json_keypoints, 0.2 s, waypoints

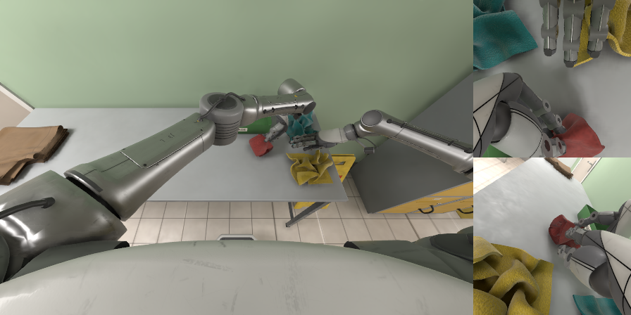R 526 -351 864, 1 12 -99, 21 97 12, 39, tips 30 105 101, 29 155 105, 5 166 110, -19 157 106. L 595 -151 871, -36 62 -70, -34 61 71, 2, tips 16 -38 135, 26 -55 136, 6 -58 136, -12 -51 131. Base. Head 0 57. Camera 126 -4 1454, 54 0 -84, 0 -100 0
{"right": {"points": [524.4, -364.5, 983.6, 519.9, -379.4, 861.0, 532.5, -321.8, 867.8], "thumb": [30.5, 104.7, 101.0], "index": [28.6, 154.9, 104.6], "middle": [4.7, 165.7, 110.3], "ring": [-18.8, 156.7, 105.6]}, "left": {"points": [637.2, -225.4, 955.2, 590.8, -144.4, 879.1, 598.3, -157.8, 863.4], "thumb": [16.5, -38.3, 134.9], "index": [25.9, -55.3, 135.8], "middle": [6.4, -57.8, 135.6], "ring": [-11.6, -50.9, 130.6]}, "base": [0.0, 0.0, 0.000], "head": [0.001, 0.999]}

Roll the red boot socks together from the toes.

{"right": {"points": [524.4, -364.4, 983.6, 520.0, -379.2, 861.0, 532.4, -322.0, 867.8], "thumb": [30.2, 103.8, 101.8], "middle": [4.5, 165.1, 110.8], "ring": [-18.9, 156.7, 105.7]}, "left": {"points": [636.6, -223.7, 957.2, 591.8, -144.5, 878.3, 598.8, -156.9, 864.4], "thumb": [18.5, -53.7, 129.9], "index": [23.2, -45.9, 132.1], "middle": [6.0, -53.5, 133.7], "ring": [-11.6, -50.4, 130.4]}, "head": [0.002, 0.998]}
